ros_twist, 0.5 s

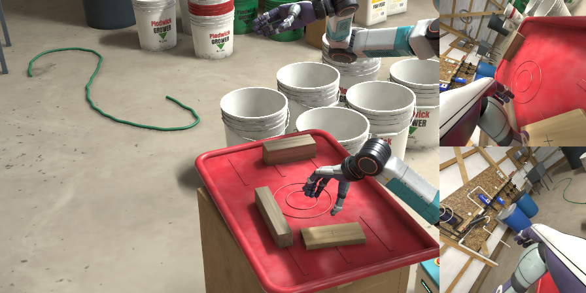R 600 -267 1075, 87 45 -19, 42 -89 -20, 93, tips 15 -10 122, 21 103 119, 4 105 123, -13 105 119, -28 101 98. L 557 73 696, 37 6 -93, -22 98 -3, 69, tips 15 -5 122, 21 -90 122, 4 -90 123, -13 -91 119, -28 -91 104. Camera 1093 1359 1716, -17 -84 -52, -97 23 -5

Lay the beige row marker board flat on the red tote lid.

right_twist: {linear: {x: 0.000, y: 0.000, z: 0.000}, angular: {x: 0.00, y: 0.00, z: 0.00}}
right_gripper: {position: 0.093}
right_thumb: {thumb_x: 0.000, thumb_y: 0.000, thumb_z: 0.000}
right_index: {index_x: 0.000, index_y: 0.000, index_z: 0.000}
right_middle: {middle_x: 0.000, middle_y: 0.000, middle_z: 0.000}
right_ring: {ring_x: 0.000, ring_y: 0.000, ring_z: 0.000}
right_little: {little_x: 0.000, little_y: 0.000, little_z: 0.000}
left_twist: {linear: {x: -0.007, y: 0.087, z: -0.052}, angular: {x: -0.02, y: 0.00, z: -0.57}}
left_gripper: {position: 0.093}
left_thumb: {thumb_x: 0.000, thumb_y: 0.017, thumb_z: 0.000}
left_index: {index_x: 0.000, index_y: -0.015, index_z: -0.003}
left_middle: {middle_x: 0.000, middle_y: -0.017, middle_z: 0.000}
left_ring: {ring_x: 0.000, ring_y: -0.016, ring_z: 0.000}
left_little: {little_x: 0.000, little_y: -0.009, little_z: -0.005}
